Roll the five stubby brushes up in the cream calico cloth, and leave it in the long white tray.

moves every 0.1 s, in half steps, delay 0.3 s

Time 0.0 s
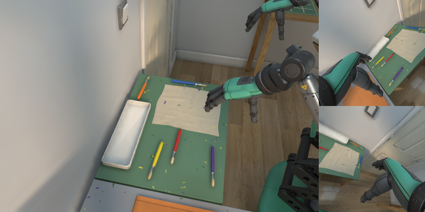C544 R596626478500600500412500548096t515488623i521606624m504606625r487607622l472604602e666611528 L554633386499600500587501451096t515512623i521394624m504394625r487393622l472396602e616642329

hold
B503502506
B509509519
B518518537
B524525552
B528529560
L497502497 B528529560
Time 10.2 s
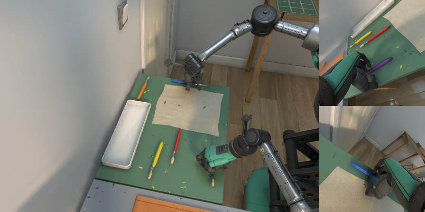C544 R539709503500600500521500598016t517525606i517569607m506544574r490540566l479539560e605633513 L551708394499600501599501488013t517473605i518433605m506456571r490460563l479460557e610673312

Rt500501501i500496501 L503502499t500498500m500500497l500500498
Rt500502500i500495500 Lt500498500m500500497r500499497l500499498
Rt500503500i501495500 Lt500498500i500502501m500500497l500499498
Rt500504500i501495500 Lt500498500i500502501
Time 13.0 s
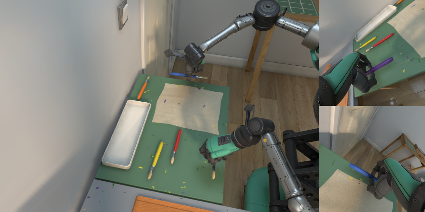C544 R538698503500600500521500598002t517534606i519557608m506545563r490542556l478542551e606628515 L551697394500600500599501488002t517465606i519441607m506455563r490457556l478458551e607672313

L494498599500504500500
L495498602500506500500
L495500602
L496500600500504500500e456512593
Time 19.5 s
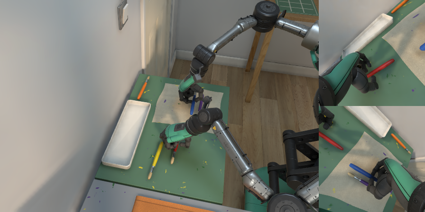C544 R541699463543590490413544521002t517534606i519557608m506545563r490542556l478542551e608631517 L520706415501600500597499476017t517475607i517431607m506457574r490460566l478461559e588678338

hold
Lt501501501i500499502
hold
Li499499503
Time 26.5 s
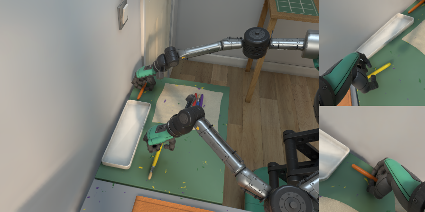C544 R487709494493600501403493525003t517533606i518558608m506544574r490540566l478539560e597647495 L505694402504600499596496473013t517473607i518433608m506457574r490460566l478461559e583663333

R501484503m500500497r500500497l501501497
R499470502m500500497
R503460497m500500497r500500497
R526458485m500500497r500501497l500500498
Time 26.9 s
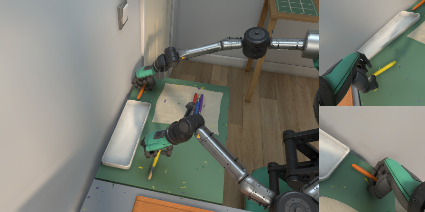C544 R487710494493600501403493525001t518534605i519558607m506544571r490540563l479539557e597647495 L503696399500600500596500472013t517473607i518433608m506457574r490460566l478461559e585663330

R549464474501500498500
R566470467m500500497r500501497l500500498e532450570 L502500501
R579476459499500496500
R592482453
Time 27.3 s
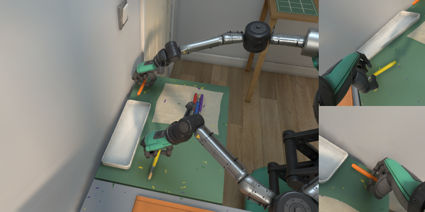C544 R489702493493600501403493525002t518534606i519557608m507544567r490540560l479540554e599642502 L503696399500600500596500472013t517473607i518433608m506457574r490460566l478461559e585663330

R595488449497498495500m500501498r500501499l500501499
R595492449
R595494449500498494500
R593496449500498494500r499501499l500501499
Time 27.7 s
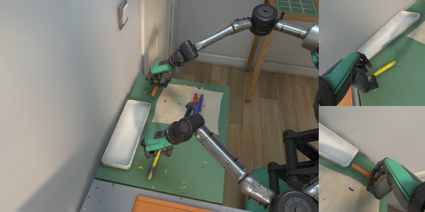C544 R505697484494600501403494525002t518534606i519557608m507544565r490541557l479540552e607632516 L503696399500600500596500472013t517473607i518433608m506457574r490460566l478461559e585663330

R593500449
R587504453499498496500
R569510464498498493500e508492507
R546512475
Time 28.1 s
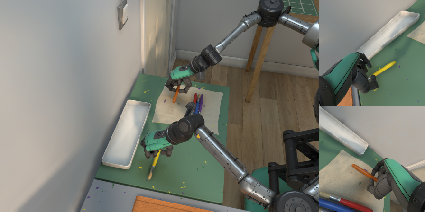C544 R526695473497600501403497524002t518534606i519557608m507545563r490542556l478541551e613628524 L503696399500600500596500472013t517473607i518433608m506457574r490460566l478461559e585663330

R521508488
R506502496
hold
hold
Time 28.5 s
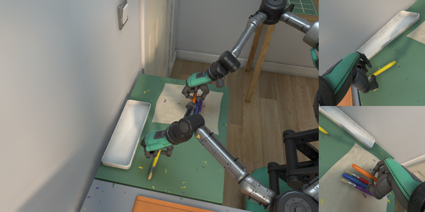C544 R541697465499600500403499523002t518534606i519557608m507545563r490543556l478542551e616627526 L503696399500600500596500472013t517473607i518433608m506457574r490460566l478461559e585663330

R516520497500498500500 L497524501500498500500
R529538495 L494546504
R525536496500498500500 L497548503500498500500
R511522497t500503498i501496498 L499536502
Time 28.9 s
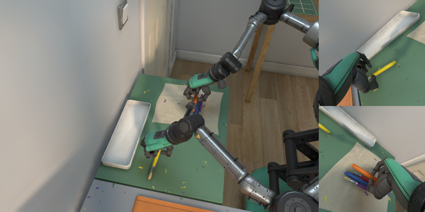C544 R542698465500600500403500523002t518534606i519557608m507545563r490543556l478542551e615627526 L503696399500600500596500473013t517473607i518433608m506457574r490460566l478461559e585663330

R504512499t500501499i500499499 L502528501
Rt500499500i500501500 L502520501
R500500500t500498500i500501500
Rt500497501i500502500 L503508499t500499500
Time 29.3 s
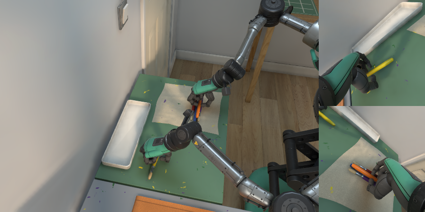C544 R546705464500600500402500522002t518534606i519557608m507545563r490543556l478542551e616630527 L502706399500600500597500474013t517473607i518433608m506457574r490460566l478461559e586666332

Rt500497500i500502500
Rt500497500i499503500 Lt500497500i500502501
Rt500499500i499503500m500499504r500500503l500499503 Lt500495500i500504501
Rt500501500m500500506r500499503
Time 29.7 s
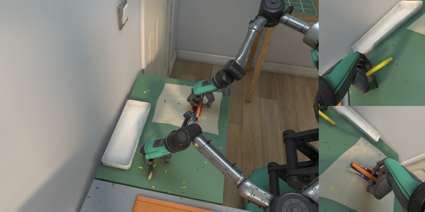C544 R546705464500600500402500522006t518532606i518560608m507545563r490543556l478542551e616630527 L502707399499600500597501474013t517473606i518433607m506457574r490460566l478461559e586667332

Rt500501500m500500506r500498507l501498506 Li500504501
Ri500500499m500500506l501499503 Li500504501
Rm500499505r500500504l500500503 Lt500499500i500504501
Rm500500502r500500502l500500502 Lt500498500i500504501
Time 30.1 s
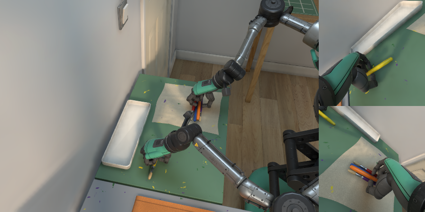C544 R546705464500600500402500522008t518530606i518563608m507544567r490542559l478541553e616630527 L502707400499600500597501474007t517469606i518436607m506457574r490460566l478461559e586667332

Rm500500502r500500502 Lt500497500i500504501
Rm500500502r500500502 Lt500497500i500504501
Rr500500502l501500501 Lt500498500i500504500
Lt500500499i500501499m500500499
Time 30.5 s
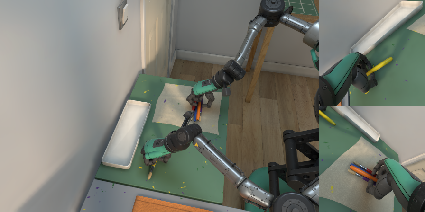C544 R546705464500600500402500522008t518531606i518563608m507544572r490541563l478540557e616630527 L502707400499600500597501474004t517467606i518439607m506457574r490460566l478461559e586667332

Rr500499501 Lt501498498i501503498m500500497r500500497l501500498
Rl500499501 Lt501497498
R500494500 Li501504499m500500497r500500497l501500497
R500486500t500497500i500503500 Lm500500497r500500497l501500497
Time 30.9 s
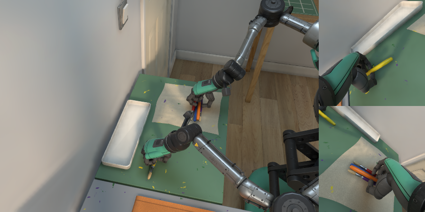C544 R546705464500600500402500522007t518531606i518563608m507543574r490541566l479540559e616630527 L502707400499600500597501474002t517466606i518441607m506457574r490460566l478461559e586667332

R500474500i499504500 Lm500500497
R503464505t500498500i500502500 Lt500497499m500500497r500500497l500500498
R518460529500496500500 Lm500500497r500500497l500500498
R533460558500494500500
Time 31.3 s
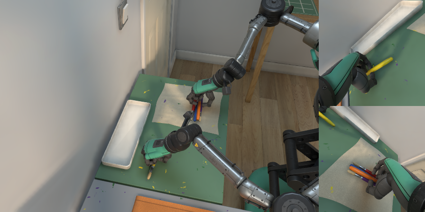C544 R546703464500600500402500522010t518529606i518564607m507544574r490540566l478539559e616630527 L502707399499600500597501474001t518466605i519441606m506457570r490460562l479461556e586667332

R544470576500494500500 Li500503500m500500497r500499497l500499498
R547482581500494500500
R547488581501492498500 L503498499
R547492581501492498500e599510544 L503488499m500499498r500499499l500499499
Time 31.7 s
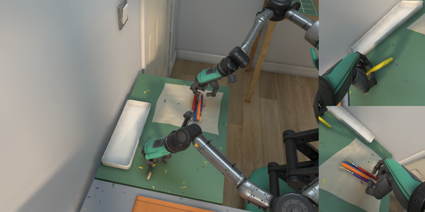C544 R551694472499600500402499519011t518528606i518566608m507544574r490540566l478539559e624627533 L502707399499600500597501474001t518465606i519441606m507457567r490460559l479461554e586667332

R549496582501492498500e604516535 L500472500e492484497
R549496582500494500500e608526530 L503460505499500497500t501496498i501504498r500499499l500499499
R551498582500494500500e608532519 L515456530498500493500
R547502579501492498500 L532462561497500489500
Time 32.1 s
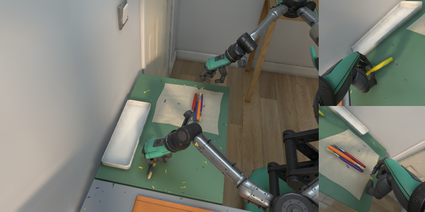C544 R561692490500600500401500514011t518528606i518566608m507544574r490540566l478539559e644628545 L503706399500600500597500474002t517465606i518441607m507456564r490459557l478459552e586667331

R539504568501492498500 L539468578496498486500m500499499r499498499
R528508549500494500500 L544480584497498484500
R515506526 L544486584497500484500
L544488582496500486500
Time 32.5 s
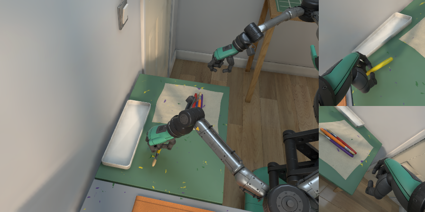C544 R572692507500600500400500508011t518528606i518566608m507544574r490540566l478539559e668635549 L507697408506600499596494474002t518465606i519442607m507456563r490458556l478458551e582664335

L544488584496498486500
L545492585497498484500e480488571
L545492585497500484500
L545494585496500486500
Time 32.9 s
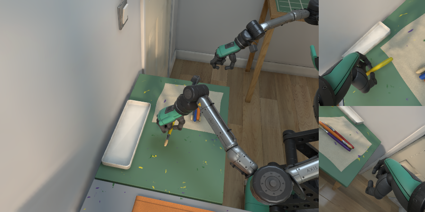C544 R575693512500600500400500506011t518528606i518566608m507544574r490540566l478539559e676639549 L518694426517599496595483475002t518465605i519442607m506455562r490457556l478458551e577664349

L545496585496500486500
L545496585496498486500
L545500585496498486500
L545504580496500486500
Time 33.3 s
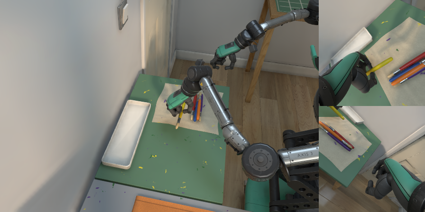C544 R575693512500600500400500506011t518528606i518566608m507544574r490540566l478539559e676638549 L528692445528596493593471477002t518465605i519442607m506455562r490457556l478458551e573662365

L537506567496500486500
L526510549498500487500
L513508523
hold
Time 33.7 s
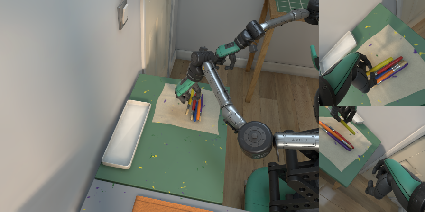C544 R575693512500600500400500506011t518528606i518566608m507544574r490540566l478539559e676638549 L538693462538592490589461478002t518465605i519442607m506455562r490457556l478458551e574660383

L500500500500498500500
hold
L500498500500500500500
R500500494 L503502499
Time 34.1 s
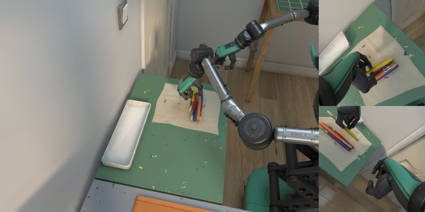C544 R575693512500600500400500506011t518528606i518566608m507544574r490540566l478539559e676638549 L540694467542590490587456479002t518465605i519442607m506455562r490457556l478458551e576659390

R497504459499500497500 L512518496
R492510422499500496500 L519536494500498500500e502520482
R488514403499500496500 L516536495
R488514403499500496500 L508524496t500498500
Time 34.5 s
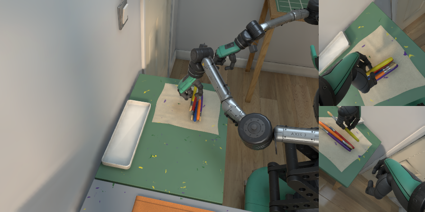C544 R574693511500600500400500507011t518528606i518566608m507544574r490540566l478539559e675638549 L541695467543590490587456479002t518465605i519442607m506455562r490457556l478458551e576659390

R492516422499500496500 L504512499t500499500i500501500
R496516442499500496500e442482491 Lt500501500i500499500
R497510470499500497500e466488493 Lt500501499
Lt500502500i500498499
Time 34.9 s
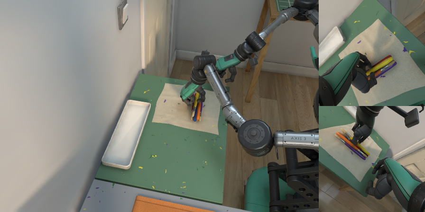C544 R572696491503600499400503506011t518528606i518566608m507544574r490540566l478539559e659633548 L544701466543590490588456480002t518466606i519442607m506455562r490457556l478458551e576663387

L500494500t500503501i500498500
L498484499t500502500i500498500
L501474498t500504500i499495500m500501504r500501502l500501502
L504464495501500503500t500502500i499497500m500501506r500502506l500501503e491476491
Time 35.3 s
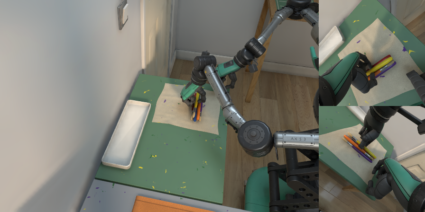C544 R572698485505600499400505506011t518528606i518566608m507544574r490540566l478539559e651631547 L544702466543590490588456480005t518467606i519440607m506455562r490457556l478458551e576663387

L515466467505504510500t500502500i499497500r500501504l501503504e479476442
L532476435506510519500m500500506r501503504l501501505e482498397
L545492416507512523500t500501500m500500506r501502504e493518382
R501498498 L548498413509512524500m500501505l500500503
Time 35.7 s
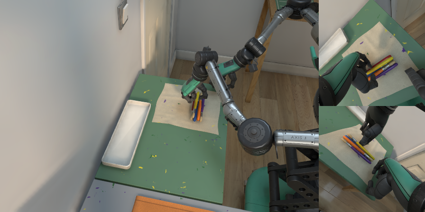C544 R572698485505600499400505506011t518528606i518566608m507544574r490540566l478539559e651631547 L544695465541591491588458479010t518471606i518435607m506456567r490459559l478459553e575660387

L548502415509512524500r500500502
L544504418507512523500r499500502l500500502
L538508430507512523500
L528510448508512522500
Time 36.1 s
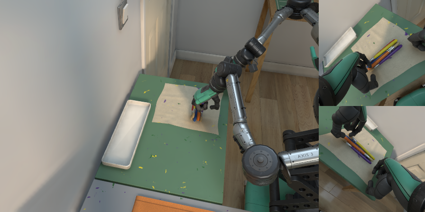C544 R572698485505600499400505506011t518528606i518566608m507544574r490540566l478539559e651631547 L553694448523597494592476470011t518472606i518435607m506456573r491461564l478461558e573662363

L516508472504508514500r500499501
hold
hold
hold
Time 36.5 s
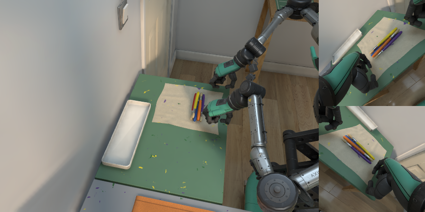C544 R572698485505600499400505506011t518528606i518566608m507544574r490540566l478539559e651631547 L559696434506600499592494461011t518472606i518435607m506457574r490461565l478461560e579665342

R499528502500500506500 L503530499501500504500
R501554504503500511500 L503556497503500509500
R501550504 L503554497502500507500
R499532502 L500534500e506506494
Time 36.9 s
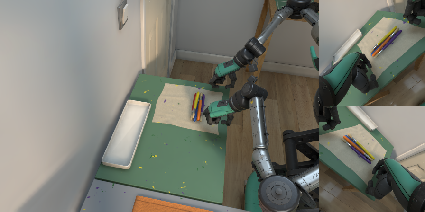C544 R571699485504600499400504506011t518528606i518566608m507544574r490540566l478539559e651631547 L559697434504600499592496460011t518472606i518435607m506457574r490460566l478460560e580665341

R500522500 L500522500
R500516500 L500516500
R500508500
L503506499500500500500i500499501
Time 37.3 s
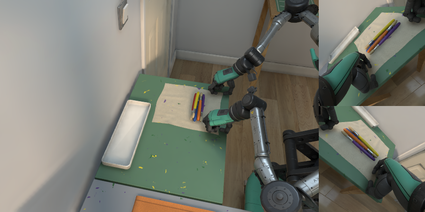C544 R571708486500600500400500506011t518528606i518566608m507544574r490540566l478539559e650635547 L559707434501600500592499460011t518472606i518435607m506457574r490460566l478460560e583669339

Ri499501501 Li500499502
Rt499500501i499501502
Rt500503500i500499501 Lt500498501i500501502
Rt500505500i500496501 Lt500495500i500504501
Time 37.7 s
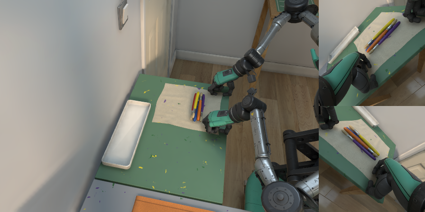C544 R571709486500600500400500506011t518528606i518565607m507544574r490540566l478539559e650635547 L559708434500600500592501460011t518472606i518435606m506457574r490460566l478460560e583669338

hold
R502506501i500496501 Li500504501
Rt500502500i500496501 Lt500498500i500503501
Ri500496501 Li500503501
Rt500502500i500496501 Lt500498500i500503501
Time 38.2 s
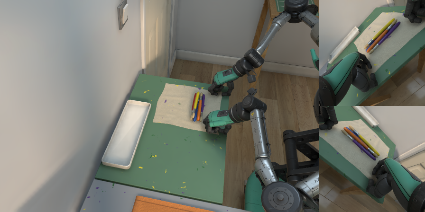C544 R571709486499600500400499506005t518532606i518562607m507544574r490540566l478539559e650635547 L559708434499600500592501460005t518468606i518438606m507457574r490460566l478460560e583669338

Rt500503500i500496501 Lt500497500i500503501
Li500503501
Rt500503500i500497501 Lt500497500i500503501
Rt500503500i500497501 Li500503501
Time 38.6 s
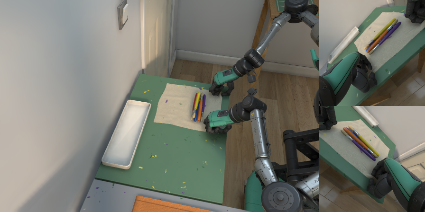C544 R571709486499600500400499506001t518535606i519557607m507544574r490540566l478539559e650635547 L559708434500600500592501460001t518466606i519442606m507457574r490460566l478460560e583669338

Ri500497501 Lt500497500i500503501
Rt500503500i500497501 Li500503501
Rt500504500i500502501 Lt500497500i500503501
Lt500496500i500498501
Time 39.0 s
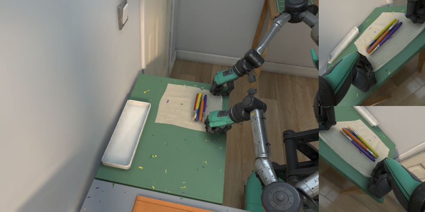C544 R571709486499600500400499506000t518538606i519553607m507544574r490540566l478539559e650635547 L560708434500600500592500460000t518463606i519446606m507457574r490460566l478460560e583669338

Rt500505500
Lt500499499i500501500
Rt500504500i499501501 Lt501496497i501506498m500500498r500500498l501500498
Rt500502499i500498500 L498506499t501492495i501509496m500500497r500500497
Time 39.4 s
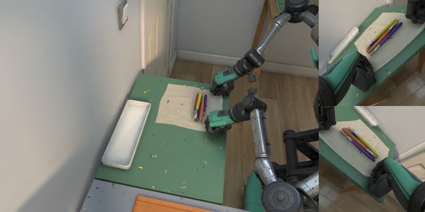C544 R572709486500600500400500506000t518539606i519554607m507544574r490540566l478539559e650635547 L560707434500600500592500460000t518461606i519446607m507457574r490460566l478460560e583669338

Rt501506496i501494498m500500497r500500497l501501498 Lt501490494i501510495m500500497l501500497
Rt502510493i502491495 Li502509496m500500497r500500497
Ri502491495m500500497r500500497l501501497 Lm500500497r500500497l501500498
Rm500500497r500500497l501500498 Lm500500497l501500498
